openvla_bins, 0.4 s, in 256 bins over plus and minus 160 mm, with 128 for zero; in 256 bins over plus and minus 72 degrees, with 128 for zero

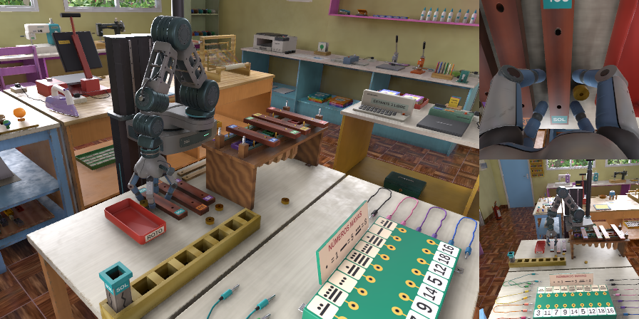R -293 127 1137, -5 90 44, -99 0 -11, 69, tips 0 -44 157, 44 0 157, 0 44 157, -44 0 157. Base. Camera 642, 5 -90 -44

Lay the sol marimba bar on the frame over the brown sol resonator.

128 128 129 128 128 128 109 128 128 128 128 128 128 128 128 128 128 128 128 128 128 128
